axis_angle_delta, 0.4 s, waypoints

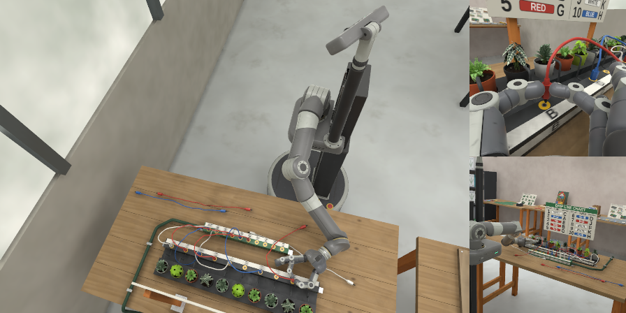R -6 817 78, 61 79 -6, 79 -61 1, 5, tips 0 -17 158, 30 99 175, 0 12 160, -30 95 176. Base. Camera 54 1044 1547, 22 -46 -86, -95 -29 -9

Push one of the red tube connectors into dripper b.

position: -0.1 0.2 -0.6; rotation: -0.21 0.94 0.28 0.3; gripper: 0.0; thumb: 0.0 1.6 -1.0; index: 0.0 0.0 0.0; middle: 0.0 -2.5 -1.7; ring: 0.0 0.0 0.0
base: 0.0 0.0 0.0
